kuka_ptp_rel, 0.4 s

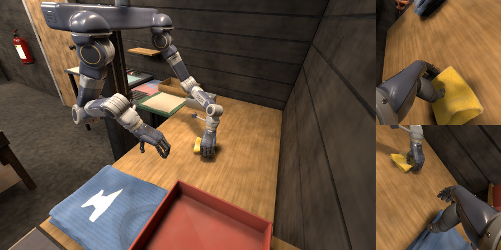R joints -30 -21 48 128 37 -82 -33, 332 -236 982, 0 0 -100, 90 43 0, 80, tips 15 -1 124, 21 94 125, 4 94 125, -13 95 122, -27 92 108. L joints 23 33 -67 65 49 -66 -51, 457 47 821, -4 23 -97, -16 96 23, 30, tips 16 -27 123, 21 -71 124, 4 -74 124, -13 -72 121, -28 -74 109. Torso joints 711. Base. Camera 674 -651 1469, -36 75 -55, 89 46 5

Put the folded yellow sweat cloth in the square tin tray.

L: PTP_REL {A1 -0.67, A2 0.71, A3 -0.53, A4 -0.12, A5 -1.48, A6 -1.25, A7 1.79}
L: GRIP(0.0)
L: SET_thumb({thumb_x 0.2, thumb_y -6.8, thumb_z -1.2})
L: SET_index({index_x 0.0, index_y 5.6, index_z -0.7})
L: SET_middle({middle_x 0.0, middle_y 5.7, middle_z 0.1})
L: SET_ring({ring_x 0.0, ring_y 6.2, ring_z 0.0})
L: SET_little({little_x 0.5, little_y 6.4, little_z 0.1})
